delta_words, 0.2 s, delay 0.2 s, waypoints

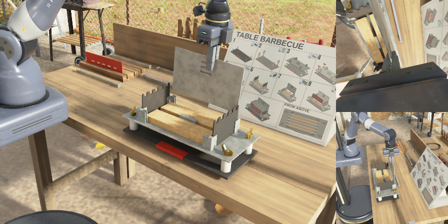R 130 342 976, -4 100 3, 63 0 77, 3. Base. Camera 582, 1 45 89, 100 -2 0

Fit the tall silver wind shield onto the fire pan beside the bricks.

R left 1 down 3 away 1 tipaway 0 close 3 B501501500
